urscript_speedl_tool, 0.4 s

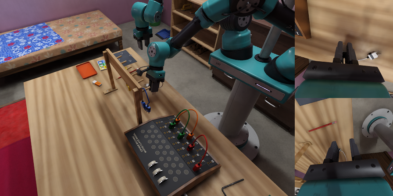R -49 526 957, 0 100 0, 87 0 50, 32. L -1 616 680, -14 92 -36, -48 25 84, 11. Camera 689, -4 71 71, 100 5 0

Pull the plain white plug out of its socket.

speedl(in_tool([0.000, 0.000, 0.000, 0.00, 0.00, 0.00]), a=5) # right
rq_move(168) # right
speedl(in_tool([-0.031, -0.134, 0.092, 0.40, -0.01, 0.14]), a=5) # left
rq_move(255) # left
